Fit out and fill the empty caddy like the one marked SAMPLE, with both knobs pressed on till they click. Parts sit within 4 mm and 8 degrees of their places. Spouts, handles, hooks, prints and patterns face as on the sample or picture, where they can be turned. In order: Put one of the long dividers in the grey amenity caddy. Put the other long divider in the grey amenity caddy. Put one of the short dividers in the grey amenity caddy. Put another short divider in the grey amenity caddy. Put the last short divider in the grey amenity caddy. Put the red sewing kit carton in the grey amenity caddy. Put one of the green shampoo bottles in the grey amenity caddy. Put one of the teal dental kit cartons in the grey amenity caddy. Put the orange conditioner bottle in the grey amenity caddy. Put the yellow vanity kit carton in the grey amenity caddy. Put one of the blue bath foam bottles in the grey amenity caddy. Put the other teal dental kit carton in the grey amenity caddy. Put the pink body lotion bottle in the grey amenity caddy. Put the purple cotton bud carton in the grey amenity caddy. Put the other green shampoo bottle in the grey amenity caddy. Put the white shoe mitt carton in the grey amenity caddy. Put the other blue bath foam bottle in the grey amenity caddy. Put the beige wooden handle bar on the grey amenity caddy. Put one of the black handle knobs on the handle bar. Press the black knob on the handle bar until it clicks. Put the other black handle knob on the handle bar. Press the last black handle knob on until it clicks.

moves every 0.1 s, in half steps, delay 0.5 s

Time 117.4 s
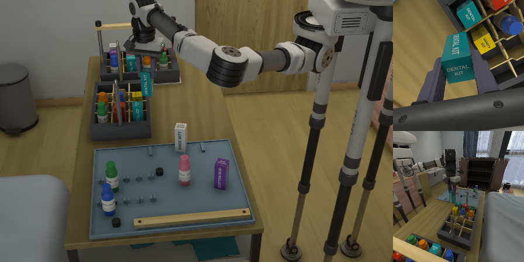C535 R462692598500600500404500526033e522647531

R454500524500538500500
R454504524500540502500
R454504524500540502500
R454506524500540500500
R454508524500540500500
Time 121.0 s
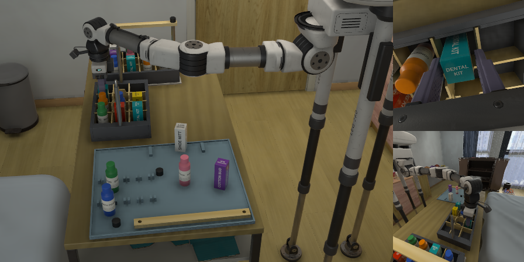C535 R422719618500600499489501599042e500663575

R515438485500500498495e508464477
R535446463500498498500
R555460443500496500500
R567472425500494500500
R573476419e545488383
R574482417502496498500
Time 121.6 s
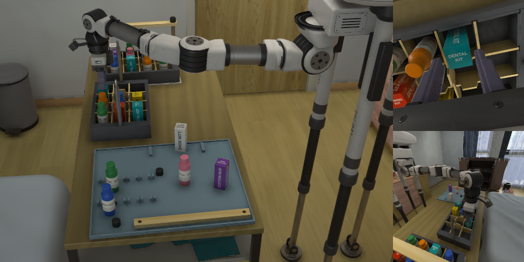C535 R422710618500600499489501599042e500660575

R574486415502494498500
R572490413500494498500
R570494411500496498500e566498409
R567494407500496500500e572496413
R565494405500496500500e577500418
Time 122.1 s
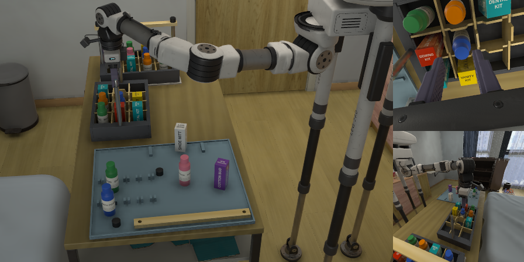C535 R438701601500600499486501599037e508655551

R563496406500496498500e576504428
R561498406500496498500e578506434
R561498404500496498500e584504438
R561498404500496500500e585508444
R559498404500496500500e588510449
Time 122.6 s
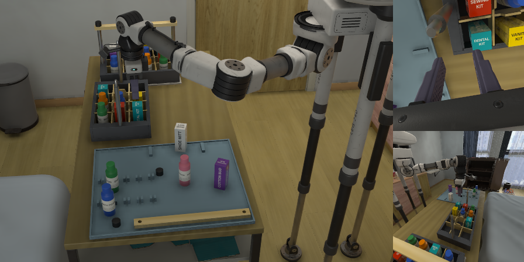C535 R456699579499600499481501598037e525654526

R559498406500496498500e586500458
R559500406500496498500e591476465
R559502404500496500500e597476469
R559508404500496500500e590494475
R556516410e580510480
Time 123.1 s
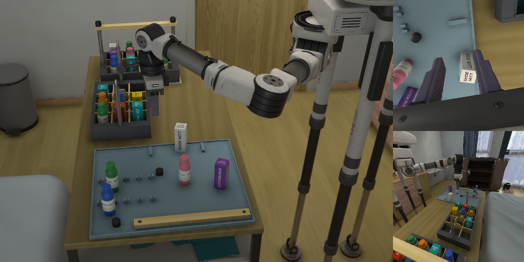C535 R473698554499600500478500598037e546656509

R543532428500498498500e563518486
R531542449500498500500
R517546472500498500500
R507538489
R500524500
